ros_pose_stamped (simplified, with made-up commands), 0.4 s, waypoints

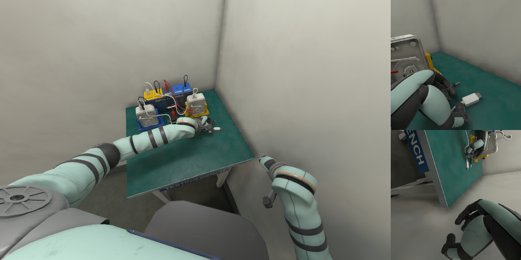R 357 -197 869, 18 -49 -85, 83 54 -14, 12, tips 15 22 90, 15 57 92, 5 37 62. L 542 47 813, 13 -61 -79, -98 -21 0, 8, tips 14 -25 90, 15 -54 91, 5 -36 62. Base. Head 14 49. Camera 121 19 1380, 56 16 -81, 24 -97 -2
right_pose: {position: {x: 0.3567, y: -0.1966, z: 0.8688}, orientation: {x: 0.444, y: 0.855, z: -0.183, w: 0.198}}
right_gripper: {position: 0.0121}
right_thumb: {thumb_x: 0.0147, thumb_y: 0.0222, thumb_z: 0.0902}
right_index: {index_x: 0.0147, index_y: 0.0570, index_z: 0.0918}
right_middle: {middle_x: 0.0052, middle_y: 0.0369, middle_z: 0.0625}
left_pose: {position: {x: 0.5420, y: 0.0466, z: 0.8126}, orientation: {x: 0.735, y: -0.593, z: 0.254, w: 0.207}}
left_gripper: {position: 0.0081}
left_thumb: {thumb_x: 0.0144, thumb_y: -0.0245, thumb_z: 0.0902}
left_index: {index_x: 0.0146, index_y: -0.0544, index_z: 0.0914}
left_middle: {middle_x: 0.0048, middle_y: -0.0360, middle_z: 0.0619}
base: {forward: 0.0000, left: 0.0000, turn_left: 0.000}
head: {pan: 0.239, tilt: 0.850}

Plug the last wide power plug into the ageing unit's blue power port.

right_pose: {position: {x: 0.3570, y: -0.1969, z: 0.8685}, orientation: {x: 0.444, y: 0.855, z: -0.183, w: 0.198}}
right_gripper: {position: 0.0122}
right_thumb: {thumb_x: 0.0147, thumb_y: 0.0225, thumb_z: 0.0903}
right_index: {index_x: 0.0148, index_y: 0.0562, index_z: 0.0917}
right_middle: {middle_x: 0.0052, middle_y: 0.0369, middle_z: 0.0626}
left_pose: {position: {x: 0.5430, y: 0.0416, z: 0.7956}, orientation: {x: 0.738, y: -0.591, z: 0.252, w: 0.205}}
left_gripper: {position: 0.0047}
left_thumb: {thumb_x: 0.0144, thumb_y: -0.0274, thumb_z: 0.0892}
left_index: {index_x: 0.0148, index_y: -0.0509, index_z: 0.0905}
left_middle: {middle_x: 0.0047, middle_y: -0.0361, middle_z: 0.0621}
base: {forward: 0.0000, left: -0.0001, turn_left: 0.000}
head: {pan: 0.226, tilt: 0.847}
